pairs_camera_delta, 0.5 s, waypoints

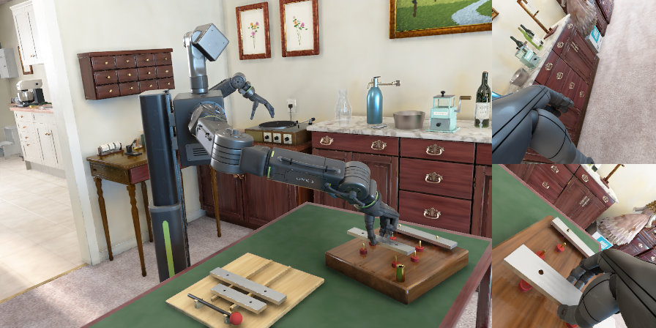R 332 185 1037, 10 97 24, 82 -22 54, 26, tips 13 20 104, 20 59 105, 5 60 105, -9 36 47, -18 35 42. L 76 -223 1960, 7 97 25, -99 9 -7, 81, tips 13 10 103, 18 -89 104, 3 -90 105, -11 -90 102, -24 -88 86. Base. Camera 568, -7 -96 -25

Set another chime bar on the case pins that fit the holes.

R: position x=+2 y=+30 z=+9 rotation rx=-0.5 ry=+0.9 rz=-0.3 grip=-15 thumb thumb_x=+2 thumb_y=+22 thumb_z=-7 index index_x=-2 index_y=-12 index_z=-3 middle middle_x=+0 middle_y=-9 middle_z=-3 ring ring_x=+0 ring_y=-1 ring_z=+0 little little_x=+0 little_y=+0 little_z=+0 | L: rotation rx=+0.0 ry=+0.0 rz=-0.1 | base forward=+0 left=+0 turn_left=+0.0
